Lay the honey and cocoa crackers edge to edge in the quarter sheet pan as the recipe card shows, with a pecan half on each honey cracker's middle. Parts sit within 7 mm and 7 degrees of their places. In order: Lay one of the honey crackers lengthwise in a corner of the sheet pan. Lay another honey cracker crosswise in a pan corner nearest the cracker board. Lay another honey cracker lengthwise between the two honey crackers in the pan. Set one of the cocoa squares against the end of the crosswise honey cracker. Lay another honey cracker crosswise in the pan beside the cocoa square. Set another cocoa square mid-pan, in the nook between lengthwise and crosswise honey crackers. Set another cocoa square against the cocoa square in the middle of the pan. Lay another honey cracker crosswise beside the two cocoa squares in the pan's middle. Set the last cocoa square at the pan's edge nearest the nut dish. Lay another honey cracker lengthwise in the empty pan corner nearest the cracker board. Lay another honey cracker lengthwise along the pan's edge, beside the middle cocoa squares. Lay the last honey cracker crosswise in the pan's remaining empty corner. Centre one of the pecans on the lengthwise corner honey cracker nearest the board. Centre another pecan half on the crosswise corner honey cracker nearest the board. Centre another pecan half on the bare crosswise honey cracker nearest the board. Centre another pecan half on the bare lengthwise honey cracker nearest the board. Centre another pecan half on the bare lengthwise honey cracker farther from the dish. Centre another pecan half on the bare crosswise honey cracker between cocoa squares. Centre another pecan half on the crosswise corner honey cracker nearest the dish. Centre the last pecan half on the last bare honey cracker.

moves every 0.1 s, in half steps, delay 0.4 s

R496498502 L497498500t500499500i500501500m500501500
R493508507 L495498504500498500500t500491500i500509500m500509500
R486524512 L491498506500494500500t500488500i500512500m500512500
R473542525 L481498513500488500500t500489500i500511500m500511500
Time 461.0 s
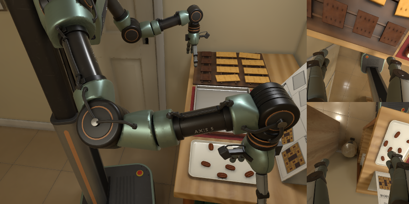C539 R551635336500600500493500600126t500425646i512574647m488574647e472588344 L547663546500600500507500400126t500575645i512426647m488426647e469617539

R458554542 L469498520500484500500t500492500i500511500m500511500
R445560554 L460500526500482500500t500494500i500511500m500511500
R435562564 L454500531498480499500t500494500i500511500m500511500
R430564568 L451498534498480499500t500494500i500511500m500511500
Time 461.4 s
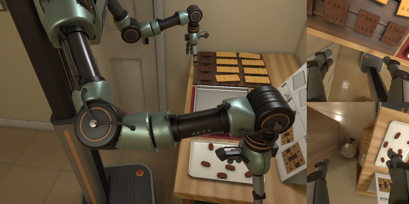C539 R549638338500600500493500600126t500425646i512574647m488574647e471589344 L546663547500600500510500401111t500565646i512436647m488436647e468617539

R429562570 L451498534500480500500t500493500i500511500m500511500
R429548570 L451500531500480500500t500492500i500511500m500511500
R433526567 L451500531500480500500t500492500i500511500m500511500
R433512567 L452500533500480500500t500491500i500511500m500511500
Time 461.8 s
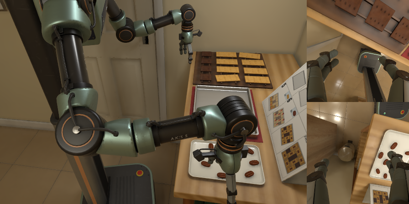C539 R538652349500600500493500600126t500425646i512574647m488574647e460592343 L538663552500600500524500403090t500557646i512449647m488449647e461618545

R431502566 L452498533500482500500t500491500i500505500m500505500
R431498566 L451498531500482500500t500491500i500505500m500505500
R433498567 L451500531500480500500t500489500
R433498567 L452500533499480502500t500496499i500506499m500506499
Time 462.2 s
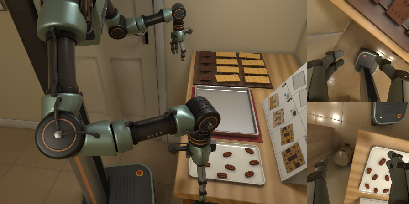C539 R523661364500600500493500600126t500425646i512574647m488574647e448595344 L528663559500600500538500407068t500547646i512463647m488463647e450617555

R430498568 L452498533499480502500t500486497i500513497m500513497
R430498568 L451498531500480500500t500495499i500503499m500503499
R430500568500500500500 L451498531500480500500t500499501i500496501m500496501
R430500568 L450498533500480500500t500504501
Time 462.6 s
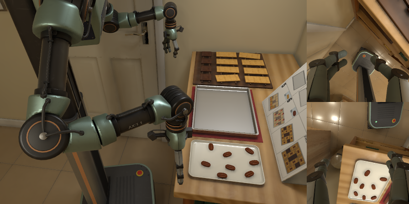C539 R509661378500600500493500600126t500425646i512574647m488574647e438596345 L518663565500600500550500414050t500536646i512468647m488468647e440613565

R430498568 L450500533498480499500
R436498563 L453500528498482499500t500501500
R442500557 L460498526500482500500
R457500543 L470498518500482500500
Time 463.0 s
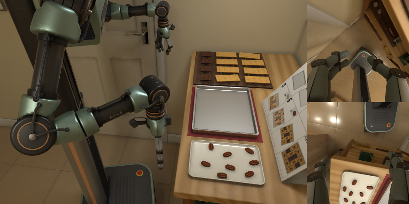C539 R495661392500600500493500600126t500425646i512574647m488574647e425604357 L508663572500600500562500422041t500530645i512472646m488472646e430603578

R470500528 L480498511500486500500
R485500511 L490498503500492500500
hold
hold
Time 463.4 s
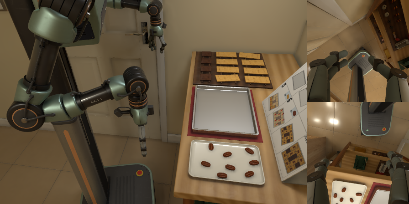C539 R482661405500600500493500600126t500425646i512574647m488574647e407611386 L499663578500600500573500431045t500532645i512470647m488470647e424587591

hold
R500500500
hold
L497498500
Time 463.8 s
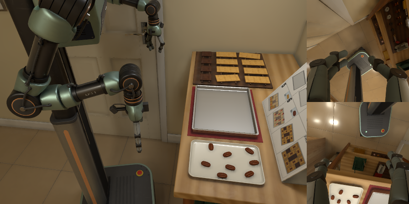C539 R479661407500600500493500600126t500425646i512574647m488574647e401610399 L497663579501600500576500435045t500532645i512469647m488469647e423580594

hold
L498496499
hold
hold
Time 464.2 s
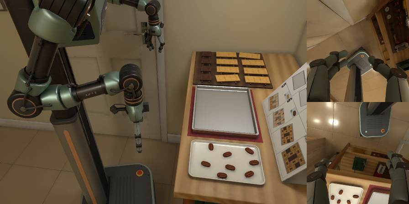C539 R479661408500600500493500600126t500425646i512574647m488574647e401610400 L497663579500600500576500435045t500532645i512469647m488469647e423580594

hold
B500503494
B500509479
B501516462
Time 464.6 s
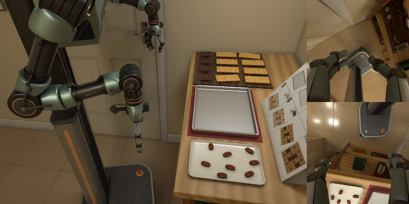C539 R479661408500600500493500600126t500425646i512574647m488574647e401610400 L497663579500600500576500435045t500532645i512469647m488469647e423579595

B502519454
B501518457
B500512472
L498498496
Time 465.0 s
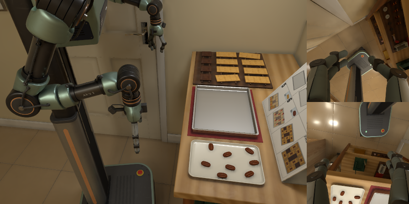C539 R477661407500600500497500600126t500425646i512574647m488574647e399610402 L501663578501600500573500432045t500532645i512469647m488469647e426579596

B501500499
B500500499
B500501496
B500503494
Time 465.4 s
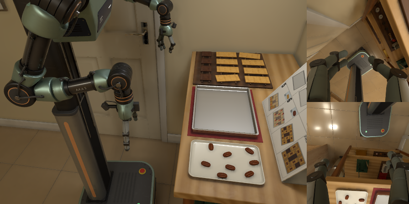C539 R471660410500600499507501600126t500425646i512574647m488574647e392610413 L514663578500600500566500425045t500532645i512469647m488469647e442579602

B500504492
B500504491
B500504490
B501505489
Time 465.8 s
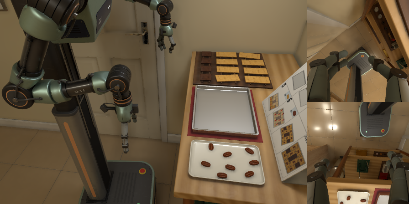C539 R470661408500600500508500600126t500425646i512574647m488574647e392610413 L514663575500600500565500424045t500532645i512469647m488469647e443579603

B500506487
B500506486
B500506485
B501507484
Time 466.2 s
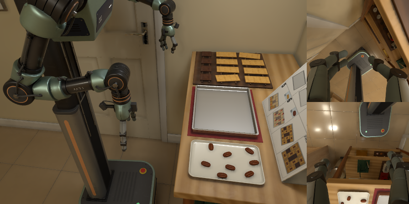C539 R469661410500600500511500599126t500425646i512574647m488574647e391610416 L517663576500600500563500423045t500532645i512469647m488469647e446579604

B501507484
B500507483
B500507482
B500508482
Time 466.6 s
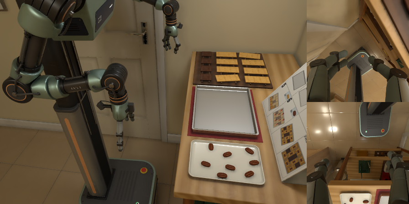C539 R467661410500600500515500599126t500425646i512574647m488574647e389610419 L521663574500600500560500420045t500532645i512469647m488469647e452579605

B501508482
B500508482
B500507482
B500507482
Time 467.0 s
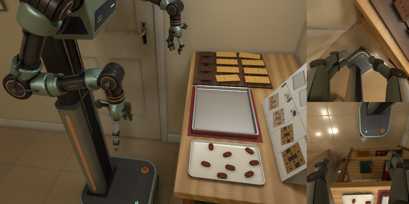C539 R464661411500600500520500598126t500425646i512574647m488574647e386610424 L527663572500600500556500417045t500532645i512469647m488469647e459579607

B501507483
B501508482
B500507483
B500507484
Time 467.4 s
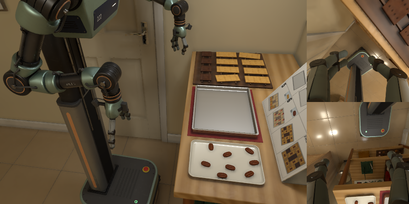C539 R461661413500600500525500597126t500425646i512574647m488574647e384610430 L532663570500600500551500414045t500532645i512469647m488469647e466579608

B500506486
B500506486
B500505487
B500505488
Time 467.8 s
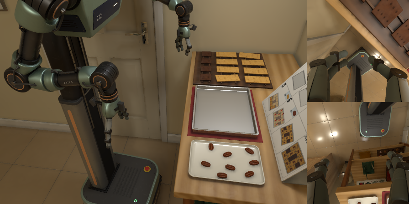C539 R458661414500600500530500595126t500425646i512574647m488574647e383610435 L538663567500600500547500412045t500532645i512469647m488469647e474579609

B500505490
B500504491
B501503492
B501502494
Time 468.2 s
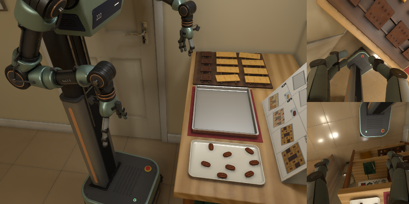C539 R456661415500600500534500594126t500425646i512574647m488574647e381610439 L541663565500600500543500410045t500532645i512469647m488469647e480579609

B500502496
B500501497
hold
hold
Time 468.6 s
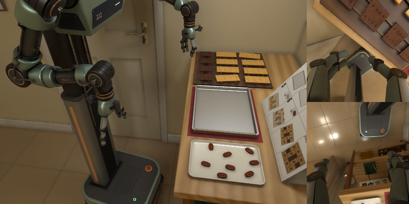C539 R455661416500600500536500593126t500425646i512574647m488574647e381610442 L544663564500600500541500409045t500532645i512469647m488469647e484579609

hold
hold
hold
hold
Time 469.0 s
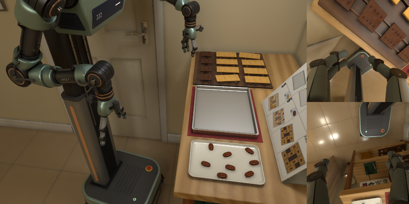C539 R455661416500600500537500593126t500425646i512574647m488574647e381610443 L545663563500600500540500409045t500532645i512469647m488469647e485579609

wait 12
L506498492500504500500
L517498480500510500500
L532498462500518500500
L549498444501522498500
L562498429501522498500
L569498419500524500500
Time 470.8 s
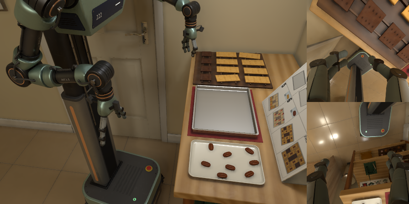C539 R455661416500600500537500593126t500425646i512574647m488574647e381610443 L546663562500600500539500408045t500532645i512469647m488469647e485581608

L572498416502524501500
L573498417503524500500
L573498417501524498500
L571498418501524498500
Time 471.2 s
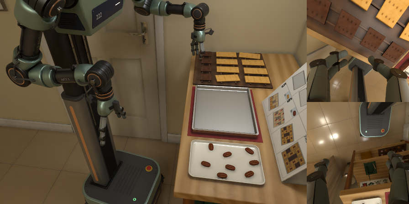C539 R455661416500600500537500593126t500425646i512574647m488574647e381610443 L557663550500600499524499403045t500532645i512469647m488469647e486602591

L565498426501524498500
L554496438501524498500
L540496455498520499500
L521498473498512499500
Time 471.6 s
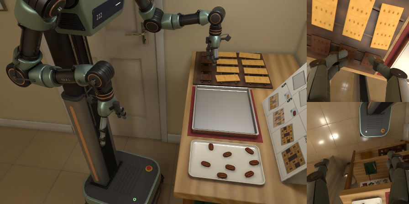C539 R455661416500600500537500593126t500425646i512574647m488574647e381610443 L573663533500600500506500400045t500532645i512469647m488469647e498615563

L510498490500506497500
hold
hold
L497498500500500500500
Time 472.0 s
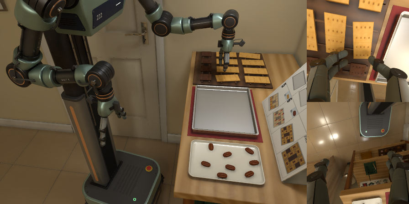C539 R455661415500600500537500593126t500425646i512574647m488574647e381610443 L584663520499600500491500400045t500532645i512469647m488469647e508613545

L501504498
L516534492500492500500
L528560485500484500500
L521552488500488500500
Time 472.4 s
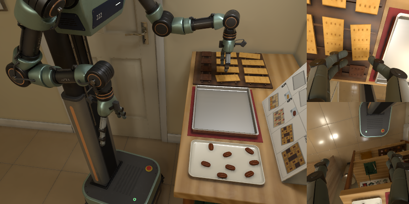C539 R455661416500600500537500593126t500425646i512574647m488574647e380610443 L585663520500600500489500401045t500532645i512469647m488469647e509613543

L508534496
L499520502
L496516502
L497508500
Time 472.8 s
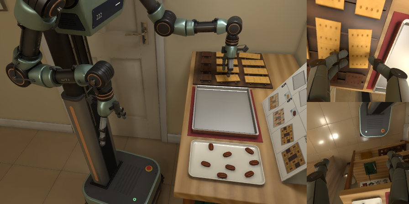C539 R455661416500600500537500593126t500425646i512574647m488574647e381610443 L588671518500600500496500400045t500532645i512469647m488469647e511612540

hold
hold
Lt500496500i500505500m500505500
Lt500490500
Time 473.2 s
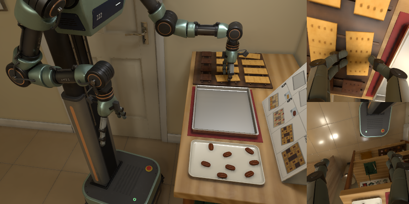C539 R455661416500600500537500593126t500425646i512574647m488574647e380610443 L589676518500600500496500400045t500532645i512469647m488469647e512611539

Lt500493500i500506500m500506500
Lt500498500i500506500m500506500
Lt500497499i500503499m500503499
Lt500493498i500505498m500505498
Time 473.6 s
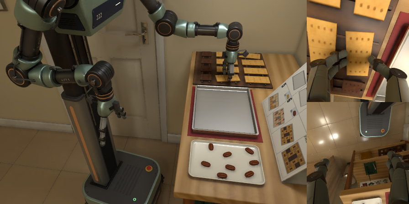C539 R455661416500600500537500593126t500425646i512574647m488574647e381610443 L589676518500600500496500400042t500530645i512471647m488471647e513611539

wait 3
L497492500
L497484500
L498474499500508500500
L496468495500516500500
L494470488500526500500
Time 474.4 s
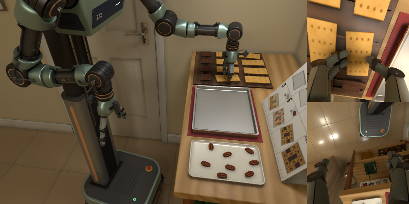C539 R455661416500600500537500593126t500425646i512574647m488574647e381610443 L589676518500600500496500400039t500528646i512472647m488472647e513611538

L491476481500532500500
L489486477500536500500
L490494473500536500500
L488498472500536500500
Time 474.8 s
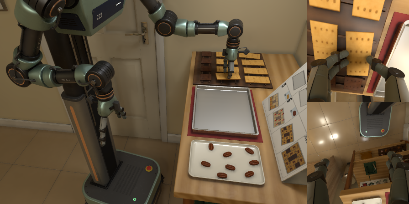C539 R455661416500600500537500593126t500425646i512574647m488574647e381610443 L589672517500600500491500400039t500528646i512472647m488472647e512611539

L490498473500536500500
L490498473500536500500
L490498473500536500500
L488498472500536500500
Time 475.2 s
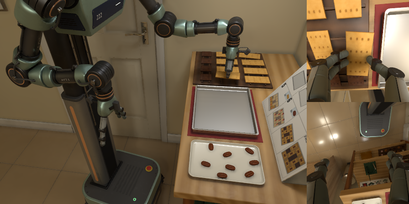C539 R455661416500600500537500593126t500425646i512574647m488574647e381610443 L587669513500600500467500406039t500528646i512472647m488472647e511612536

L490498473500536500500
L490498473498536499500
L490498473498536499500
L490500473500536500500
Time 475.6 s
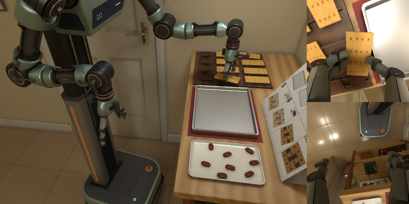C539 R455661416500600500537500593126t500425646i512574647m488574647e381610443 L585669507500600500443500418039t500528646i512472647m488472647e510612532

L490502473500536500500
L490504476500538500500
L491504479500534500500
L493502485500528500500
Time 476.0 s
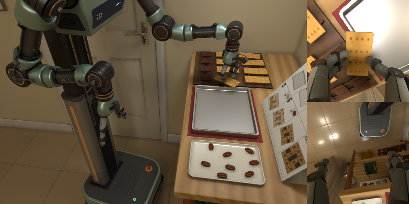C539 R455661416500600500537500593126t500425646i512574647m488574647e381610443 L584669501500600500423500436039t500528646i512472647m488472647e509612528

L495500494500520500500
L497498498500512500500
hold
hold
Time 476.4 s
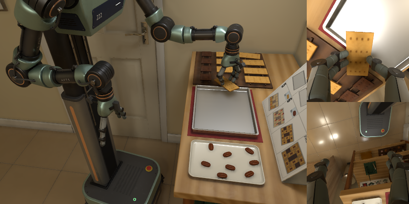C539 R455661415500600500537500593126t500425646i512574647m488574647e381610443 L582670495500600500409500459039t500528646i512472647m488472647e508612524

hold
B500501497
B501505486
B503510471
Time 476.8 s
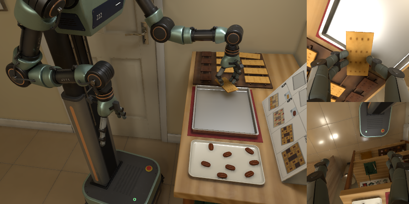C539 R455661416500600500537500593126t500425646i512574647m488574647e381610443 L582670494500600500405500468039t500528646i512472647m488472647e507612523

L499500502 B505515456
B507519445
B508523435
B509525429
B509525426
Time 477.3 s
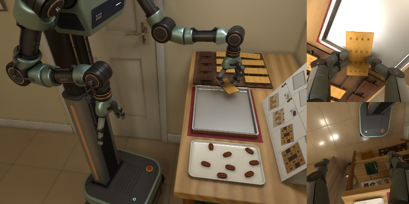C539 R452661416500600500540500591126t500425646i512574647m488574647e380610447 L582670489500600500404500471039t500528646i512472647m488472647e510612522

B509525424
B508523431
B508521437
B506518449
